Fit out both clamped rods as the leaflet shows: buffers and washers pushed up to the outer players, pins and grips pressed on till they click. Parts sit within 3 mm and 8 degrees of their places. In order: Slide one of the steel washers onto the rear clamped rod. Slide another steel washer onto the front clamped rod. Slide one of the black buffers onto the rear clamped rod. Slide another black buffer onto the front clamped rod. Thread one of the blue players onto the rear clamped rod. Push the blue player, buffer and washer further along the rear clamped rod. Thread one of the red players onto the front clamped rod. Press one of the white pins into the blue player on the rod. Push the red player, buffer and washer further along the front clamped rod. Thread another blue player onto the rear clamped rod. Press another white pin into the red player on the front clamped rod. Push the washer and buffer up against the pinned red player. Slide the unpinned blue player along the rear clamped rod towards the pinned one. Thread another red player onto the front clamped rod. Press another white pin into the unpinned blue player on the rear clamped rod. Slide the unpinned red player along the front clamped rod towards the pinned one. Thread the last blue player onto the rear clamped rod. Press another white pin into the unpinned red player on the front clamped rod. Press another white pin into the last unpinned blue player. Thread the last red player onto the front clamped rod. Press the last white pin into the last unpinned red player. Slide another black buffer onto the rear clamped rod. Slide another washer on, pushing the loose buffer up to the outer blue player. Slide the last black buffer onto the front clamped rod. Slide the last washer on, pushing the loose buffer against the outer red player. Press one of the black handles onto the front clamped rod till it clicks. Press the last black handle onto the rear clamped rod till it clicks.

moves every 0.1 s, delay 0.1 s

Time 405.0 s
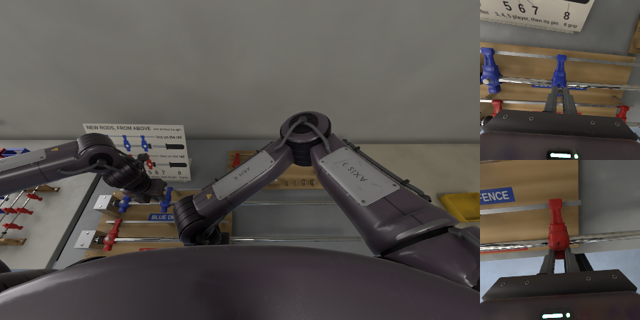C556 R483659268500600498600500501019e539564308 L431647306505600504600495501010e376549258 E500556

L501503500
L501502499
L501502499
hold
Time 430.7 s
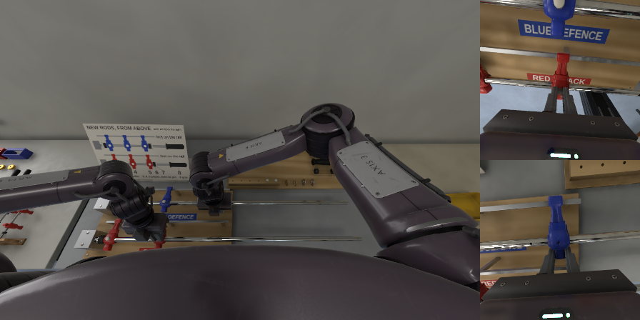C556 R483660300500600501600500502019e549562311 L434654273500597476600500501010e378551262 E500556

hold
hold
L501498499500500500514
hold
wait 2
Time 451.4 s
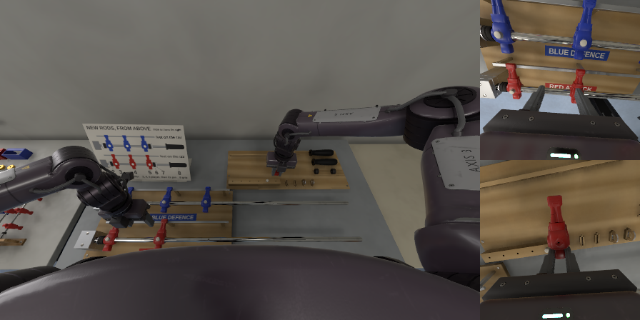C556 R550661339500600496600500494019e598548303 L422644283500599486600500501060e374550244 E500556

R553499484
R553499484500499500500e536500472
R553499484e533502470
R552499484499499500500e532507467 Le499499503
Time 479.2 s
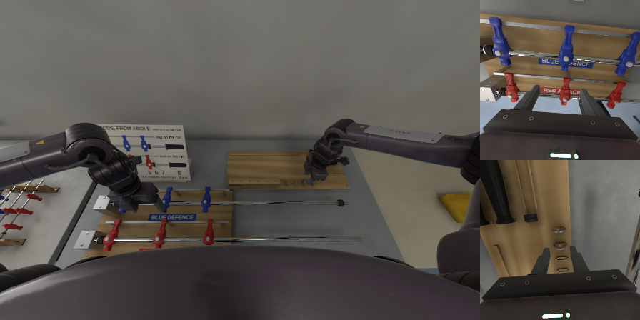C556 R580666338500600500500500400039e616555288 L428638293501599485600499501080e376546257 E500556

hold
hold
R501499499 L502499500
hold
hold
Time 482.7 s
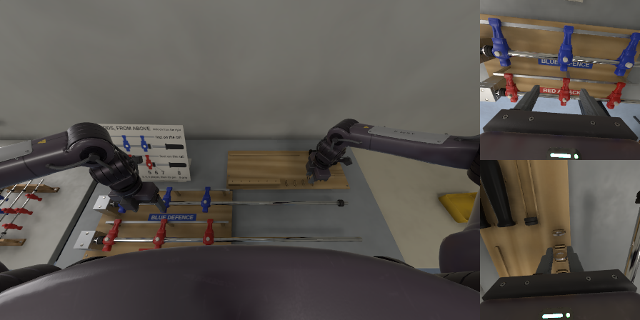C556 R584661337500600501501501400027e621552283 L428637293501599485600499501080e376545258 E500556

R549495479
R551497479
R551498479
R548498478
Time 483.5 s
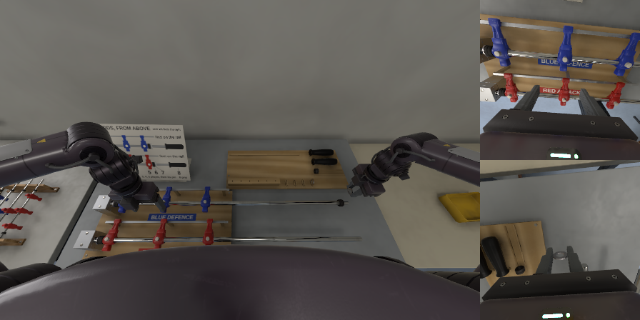C556 R620659316500600500501500400027e634551252 L428637294501599485600499501080e376545258 E500556

R488499477
R488499490
R492499497
hold
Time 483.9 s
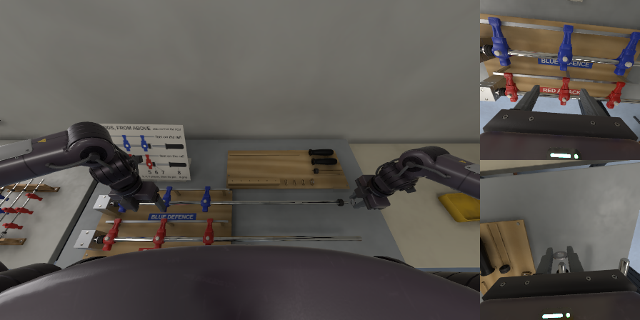C555 R616659308500600500501500400027e635551247 L428637294501599485600499501080e376545259 E500556

hold
hold
hold
hold
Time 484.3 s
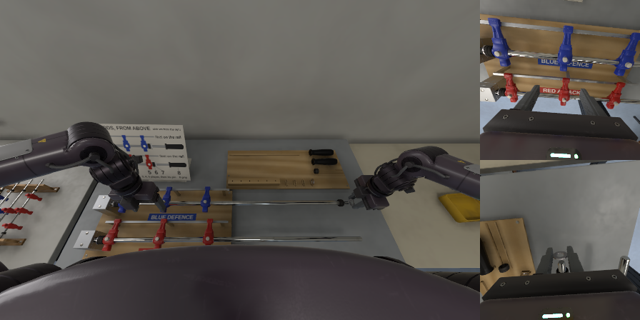C556 R616659308500600500501500400027e635551247 L428637294501599485600499501080e376545258 E500556

hold
hold
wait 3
R494500499
R489500498500501500500
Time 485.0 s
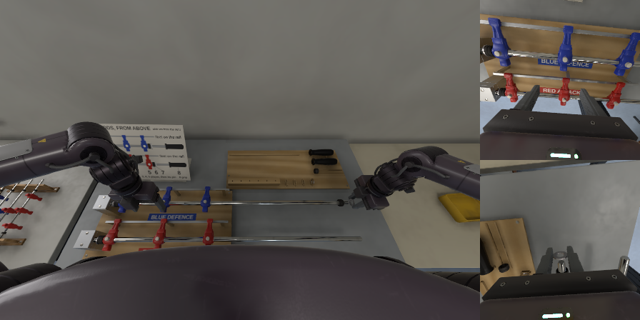C556 R616659308500600500501500400027e635551247 L428637294501599485600499501080e376545258 E500556

R490500498
R493500499
R494499499
R493499499
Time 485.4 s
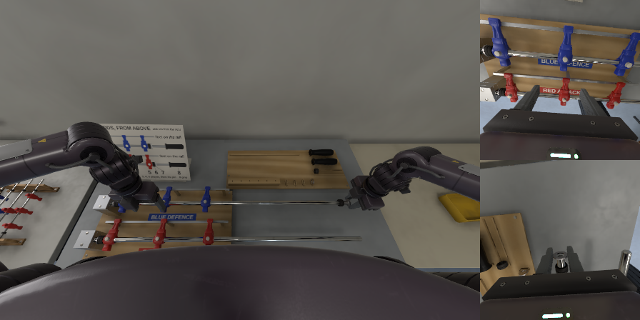C556 R612659308500600500501500400027e635551249 L428637294501599485600499501080e376545258 E500556

R489499499
R483499499
R478499499e499497514
R475499499
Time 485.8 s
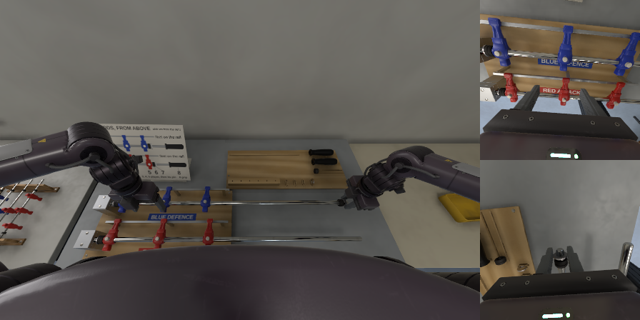C556 R606659307500600500500500400027e634551252 L428637294501599485600499501080e376545258 E500556

R471499499
R465500499
R456500499
R448499499
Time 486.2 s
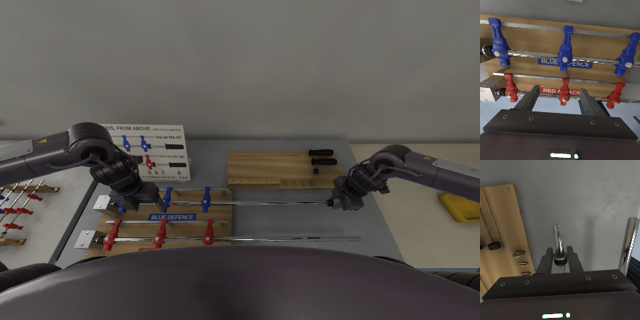C556 R589659307500600500500500400027e632551261 L428638294501599485600500501080e376545259 E500556

R445499499e482502543
R445499499e478503545
R445499499e473503546
R444499499
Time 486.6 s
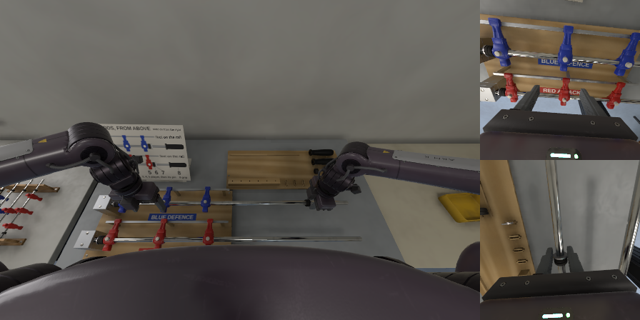C556 R568659307500600500500500400027e623552280 L428637294501599485600499501080e376545258 E500556

R445500499
R445499500
R445499499
R444500499e453509534
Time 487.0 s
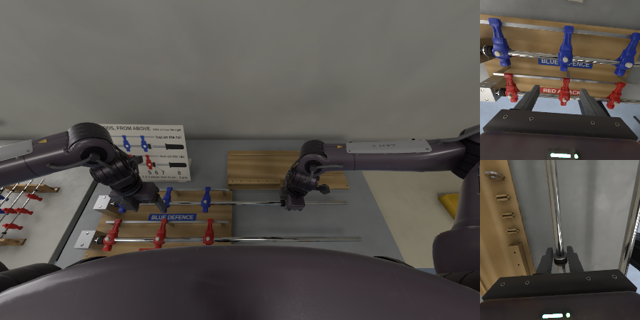C556 R544659307500600499501499400027e606557297 L428638294501599485600499501080e376545258 E500556

R445500500e450507530
R445499500
R445499500
R445499500
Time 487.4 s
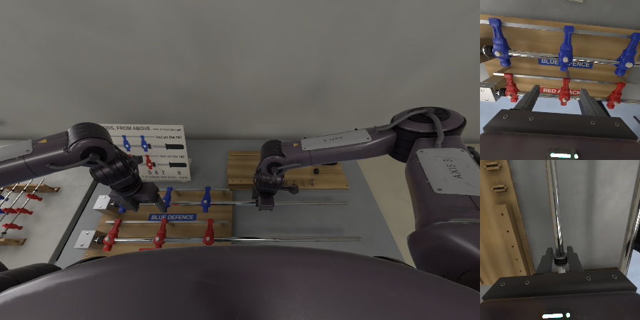C556 R519659307500600500500500400027e583561308 L428638294501599485600499501080e376545258 E500556

R446499500
R447499500e447506506
R450500500e450503503
R457500500
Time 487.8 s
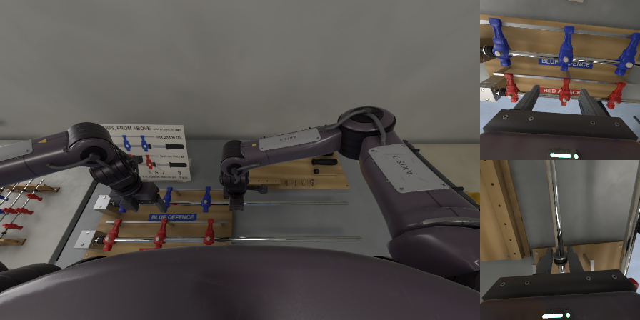C556 R495660306500600500501500400027e561564311 L429638294501599485600499501080e377545258 E500556

R470499500
R483499500
R490499500
R493499500
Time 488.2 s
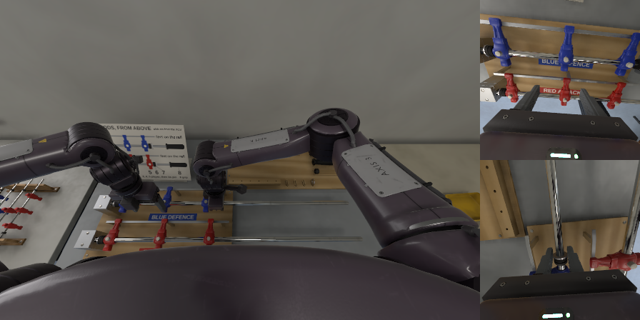C556 R483659306500600500500500400027e552564311 L429638294501599485600499501080e377545259 E500556

R496499500
hold
hold
hold
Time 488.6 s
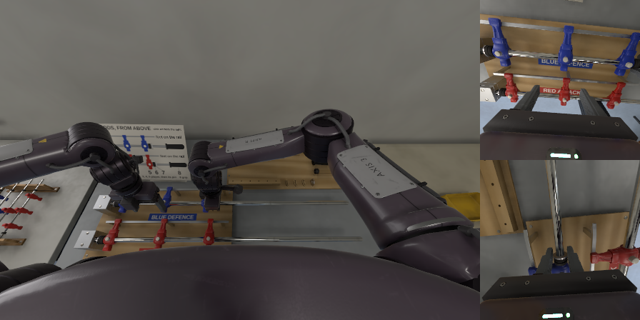C556 R481659306500600500501500400027e550565310 L429638294501599485600499501080e377545258 E500556

R502499500500500500513
hold
hold
R502499500501500500500
hold
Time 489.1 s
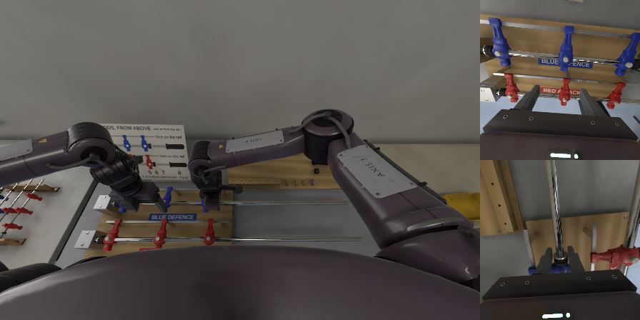C556 R481659307500600500500500400040e550565310 L429638294501599485600499501080e377545258 E500556

hold
R501498498
R501489498e498487502
R503478500e499476504
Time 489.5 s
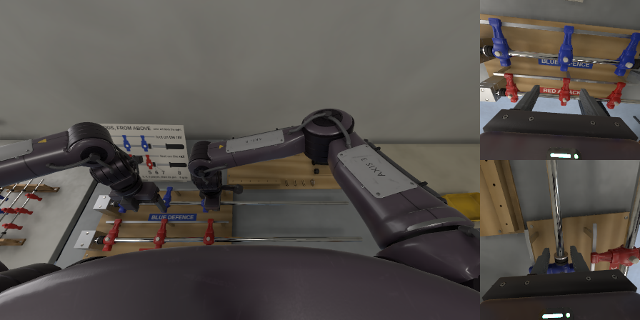C556 R482656306500600500501500400040e550562311 L429638293501599485600499501080e377545258 E500556

R511473503e506468505
R523475507e518470505
R537485512e532481504
R547495517e542490501
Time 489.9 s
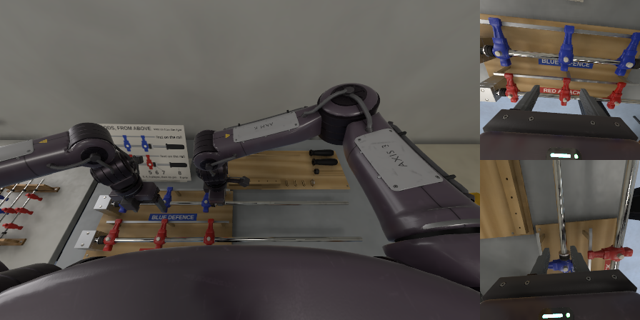C556 R494647311500600500501500400040e559550313 L429637294501599485600499501080e377545258 E500556

R551500519
R552501519
R552501518
R551501518
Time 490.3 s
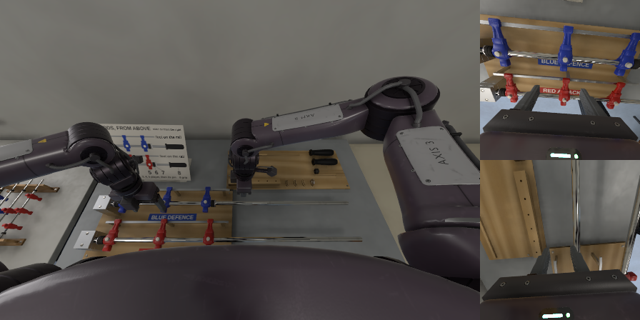C556 R513648319500600500501500400040e579548310 L429637293501599485600499501080e376545258 E500556

R551503518e536492488
R551504519e534493486 Le500499502
R551505519
R551506518
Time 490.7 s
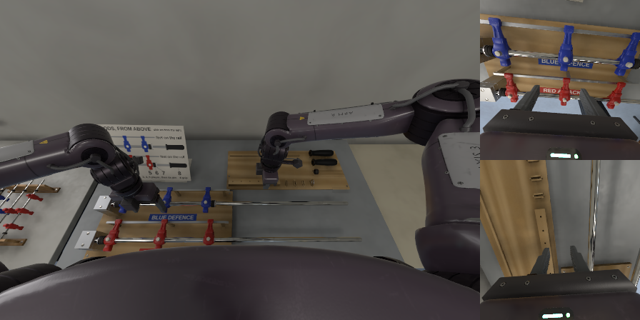C556 R535650328500600500501500400040e596546304 L428638293501599485600499501080e376545258 E500556

R550505519
R551507518
R551508518e519499486
R551508519e514497489
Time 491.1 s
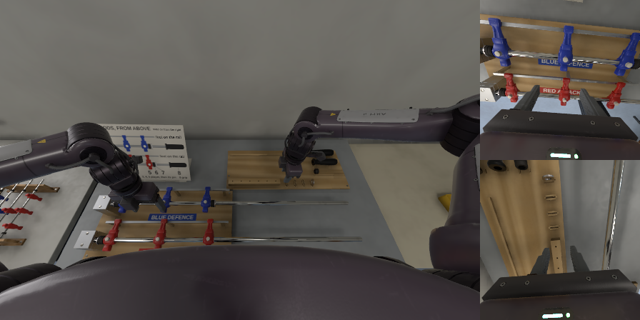C556 R557653336500600500501500400040e607545297 L428637293501599485600499501080e376545258 E500556

R550507519
R550508518
R551509518
R550508518
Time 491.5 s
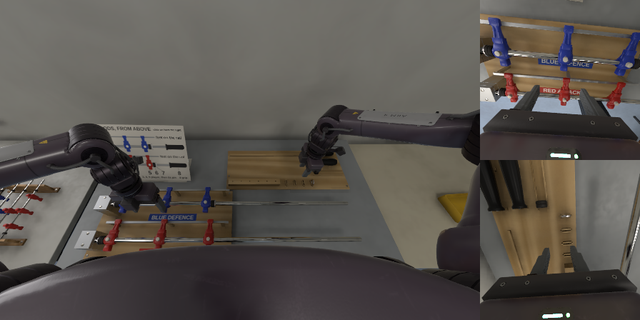C556 R579658345500600500501500400040e612547292 L428638293501599485600499501080e376545258 E500556

R547509517e503512498
R542511515
R528515509
R513516505
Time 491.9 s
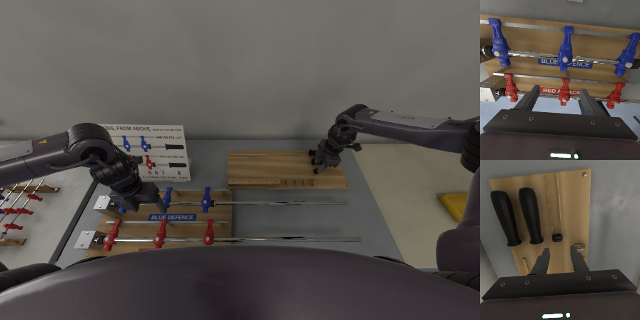C556 R596663352500600500501500400040e612551292 L428638293501599485600499501080e376545258 E500556

R504511501
hold
hold
hold
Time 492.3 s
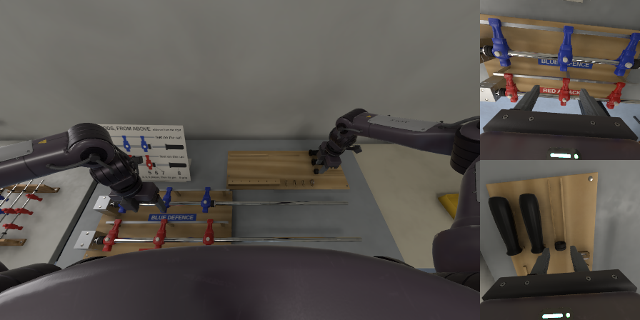C556 R597666352500600500501500400040e612553292 L428638293501599485600499501080e376545258 E500556

R499506498
R499514498
R499518499
R500517500
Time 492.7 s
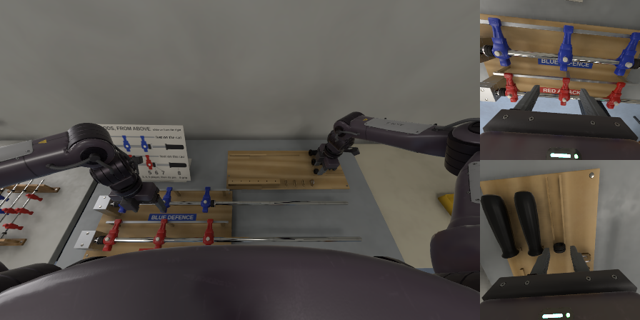C556 R597671352500600500501500400040e610556294 L428638293501599485600499501080e376545258 E500556

R500513499
R500508498
R500504499
hold
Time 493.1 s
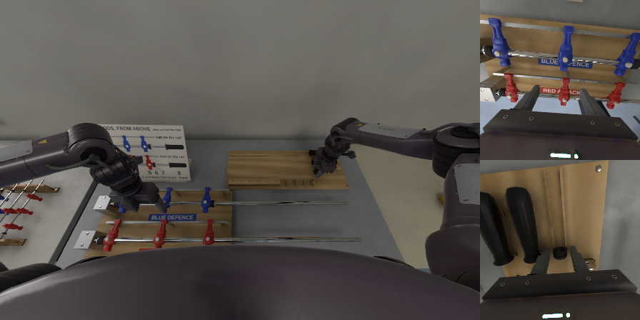C556 R597676352500600500501500400040e608559294 L428638293501599485600499501080e376545258 E500556

hold
R500499499500500500479
hold
hold
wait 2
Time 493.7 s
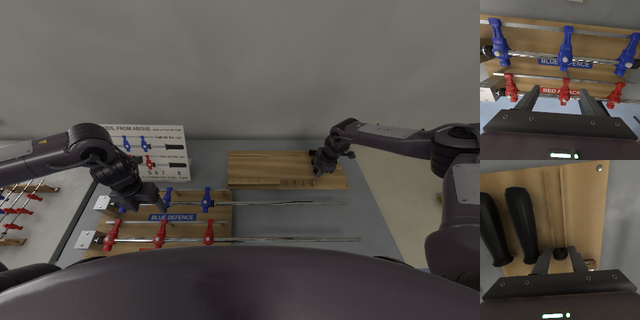C556 R597676352500600500501500400027e608559295 L428638293501599485600499501080e376545258 E500556

hold
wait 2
R500491499500500500490
R500482498
R502472496
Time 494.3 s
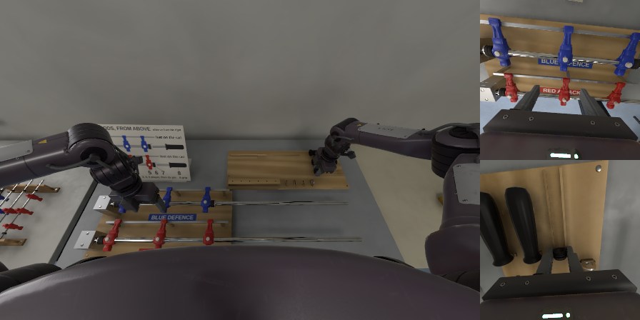C556 R597673352500600500501500400027e610557293 L428638293501599485600499501080e376545258 E500556

R506467492
R514473481
R522484469
R529492462
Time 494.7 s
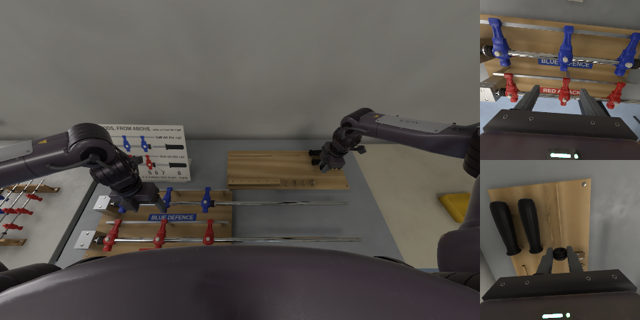C556 R602662346500600500501500400027e620550284 L428638293501599485600499501080e376545258 E500556

R532496460
R531498459
R529498458e519504457
R524498455e518505456
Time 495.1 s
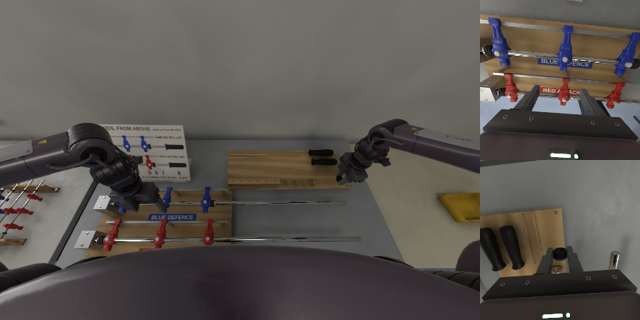C556 R615660330500600500501500400027e630550266 L428638293501599485600499501080e376545258 E500556

R518499452
R510498450
R505499448
R501499448
